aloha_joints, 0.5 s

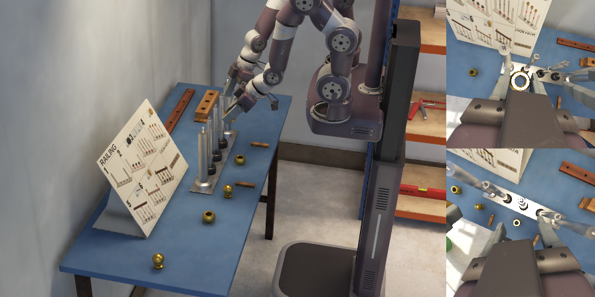R joints -33 15 29 106 2 8 -2, 418 47 258, 32 21 -92, 55 -84 0, 68. L joints 0 -4 38 136 3 -29 -2, 394 197 275, 64 3 -77, 3 -100 -1, 43. Torso joints 792. Base. Camera -27 2129 1415, 19 -82 -54, -97 -23 1
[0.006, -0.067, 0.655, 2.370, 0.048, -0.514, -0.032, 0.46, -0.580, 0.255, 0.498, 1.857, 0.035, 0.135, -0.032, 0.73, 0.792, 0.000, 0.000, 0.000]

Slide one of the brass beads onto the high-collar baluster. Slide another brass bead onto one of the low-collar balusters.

[-0.226, 0.101, 0.597, 2.135, -0.005, -0.390, -0.004, 0.35, -0.393, 0.067, 0.687, 2.154, 0.033, -0.266, -0.027, 0.73, 0.792, 0.000, 0.000, 0.000]
